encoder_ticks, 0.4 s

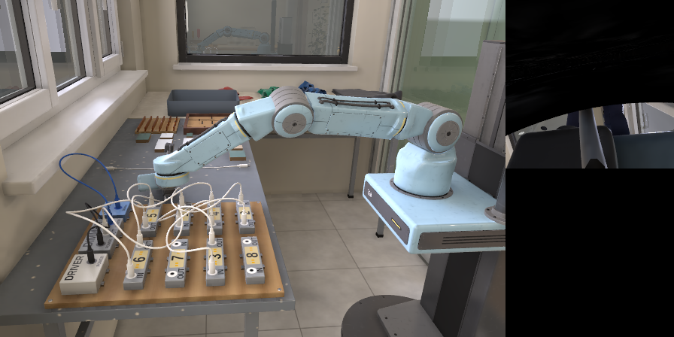R joints -10 77 -20 51 -63 62 -87, 787 -125 14, 22 -80 -56, 96 27 -1, 10. Torso joints 469. Camera 641 968 500, -10 -92 -37, -99 10 2
1933,2923,1818,2629,1333,2754,1060,10,469

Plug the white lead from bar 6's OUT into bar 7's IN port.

1933,2879,1826,2637,1348,2789,1018,0,469
